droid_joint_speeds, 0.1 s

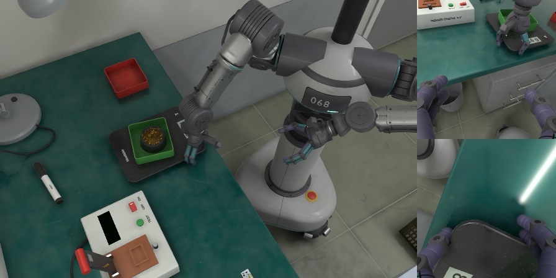R joints 148 -1 -26 118 25 -36 -31, 282 -284 12, -1 0 -100, 98 -21 -1, 59, tips 0 -36 96, 8 33 97, -8 35 97. L joints 129 27 68 130 59 22 -23, 274 -73 126, 30 -79 -54, -93 -36 -1, 70, tips 0 41 96, 8 -40 97, -8 -40 97. Torso joints 128. Camera 763 -118 844, -53 -15 -84, -28 96 1

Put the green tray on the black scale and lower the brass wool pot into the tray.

[-0.03, 0.14, -0.14, -0.12, -0.09, -0.06, -0.09, 0.46, 0.000, 0.041, -0.005, 0.000, -0.035, 0.000, 0.000, -0.032, -0.003, 0.00, 0.01, 0.00, 0.01, 0.00, 0.00, 0.00, 0.16, 0.000, 0.000, 0.000, 0.000, 0.000, 0.000, 0.000, 0.000, 0.000, 0.000]
